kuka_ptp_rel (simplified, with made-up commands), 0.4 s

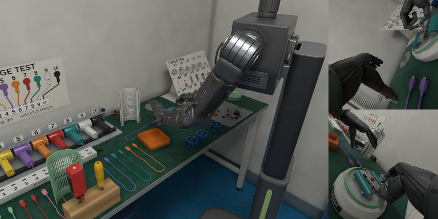R joints 11 46 -49 73 26 12 25, 493 -268 856, 40 27 -88, 82 32 47, 0, tips 14 31 90, 15 48 92, 5 36 59, -8 34 53, -18 33 48. L joints 22 -4 -41 46 -8 13 -1, 565 -94 885, 65 -27 -71, -40 68 -62, 81, tips 13 10 103, 18 -89 104, 3 -90 105, -11 -90 102, -24 -88 86. Torso joints 915. Base. Camera -105 964 1582, 43 -76 -48, -86 -51 2

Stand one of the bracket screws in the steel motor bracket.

R: PTP_REL {A1 0.09, A2 -0.10, A3 -0.16, A4 -0.36, A5 -0.05, A6 0.27, A7 0.06}
